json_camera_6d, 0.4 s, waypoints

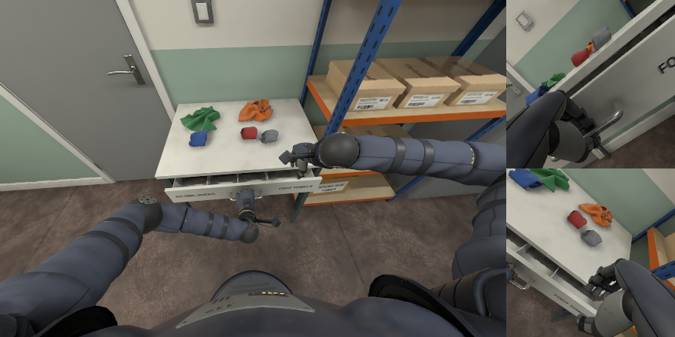R 144 4 560, 0 61 79, -14 -78 61, 35, tips 15 22 124, 21 72 125, 4 71 125, -13 72 122, -27 74 109. L -18 135 770, -5 14 99, 7 99 -14, 0, tips 15 -39 123, 19 -51 125, 4 -50 123, -12 -52 121, -28 -54 109. Base. Head -5 52. Camera 1406, 0 -62 -79
{"right": {"position": [0.144, 0.004, 0.560], "rotation": [-0.990, 0.109, -0.084, -0.138, -0.781, 0.609], "gripper": 0.035, "thumb": [0.015, 0.022, 0.124], "index": [0.021, 0.072, 0.125], "middle": [0.004, 0.071, 0.125], "ring": [-0.013, 0.072, 0.122], "little": [-0.027, 0.074, 0.109]}, "left": {"position": [-0.018, 0.135, 0.770], "rotation": [0.997, -0.058, 0.056, 0.066, 0.988, -0.138], "gripper": 0.000, "thumb": [0.015, -0.039, 0.123], "index": [0.019, -0.051, 0.125], "middle": [0.004, -0.050, 0.123], "ring": [-0.012, -0.052, 0.121], "little": [-0.028, -0.054, 0.109]}, "base": [0.000, 0.000, 0.000], "head": [-0.088, 0.907]}

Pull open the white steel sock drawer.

{"right": {"position": [0.144, 0.004, 0.559], "rotation": [-0.990, 0.109, -0.084, -0.138, -0.782, 0.608], "gripper": 0.035, "thumb": [0.015, 0.022, 0.124], "index": [0.021, 0.072, 0.126], "middle": [0.004, 0.071, 0.125], "ring": [-0.013, 0.071, 0.121], "little": [-0.028, 0.073, 0.109]}, "left": {"position": [-0.014, 0.157, 0.750], "rotation": [0.996, -0.067, 0.052, 0.074, 0.988, -0.139], "gripper": 0.000, "thumb": [0.020, -0.071, 0.107], "index": [0.019, -0.032, 0.116], "middle": [0.004, -0.046, 0.121], "ring": [-0.012, -0.049, 0.120], "little": [-0.027, -0.051, 0.109]}, "base": [0.000, 0.000, 0.000], "head": [-0.086, 0.907]}
